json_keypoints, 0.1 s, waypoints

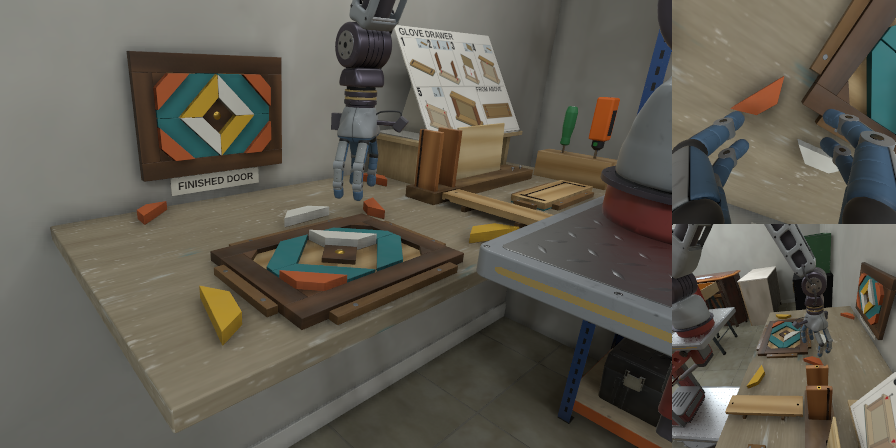R 768 -50 62, -1 1 -100, -54 84 1, 88, tips 19 -52 146, 18 52 147, -18 52 147, -18 -52 147. Camera 158 526 287, 71 -62 -34, -64 -76 4
{"arm": {"points": [769.1, -51.0, 181.9, 797.0, -95.7, 61.4, 739.3, -4.8, 62.5], "thumb": [18.6, -51.7, 146.4], "index": [18.4, 52.0, 146.8], "middle": [-18.4, 52.0, 147.0], "ring": [-18.4, -51.7, 146.9]}}

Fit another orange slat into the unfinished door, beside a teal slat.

{"arm": {"points": [831.8, -125.1, 182.2, 853.9, -174.1, 62.2, 810.0, -75.9, 62.2], "thumb": [18.6, -51.5, 146.8], "index": [18.4, 52.3, 146.8], "middle": [-18.4, 51.9, 146.6], "ring": [-18.4, -51.5, 146.6]}}
